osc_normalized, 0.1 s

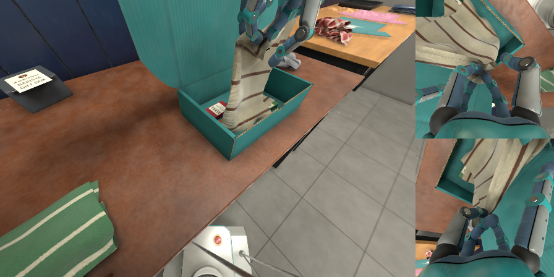R 508 -159 225, 21 16 -96, 81 53 26, 1, tips 0 -2 118, 96 0 109, 0 12 123, 16 0 92. L 401 -76 212, 19 18 -96, -84 -48 -26, 62, tips 0 43 123, 13 0 123, 0 -32 123, 0 0 117. Base. Head 0 52. Camera 151 0 287, 61 0 -79, 0 -100 0

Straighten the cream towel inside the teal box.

[0.026, 0.018, -0.031, 0.025, -0.017, -0.005, 1.00, 0.000, 0.000, 0.000, 0.000, 0.000, 0.000, 0.000, 0.000, 0.000, 0.000, 0.000, 0.000, 0.026, 0.024, -0.032, 0.014, -0.011, -0.002, 0.02, 0.000, 0.000, 0.000, 0.000, 0.000, 0.000, 0.000, 0.000, 0.000, 0.000, 0.000, 0.000, 0.000, 0.000, 0.000, 0.000, 0.000]
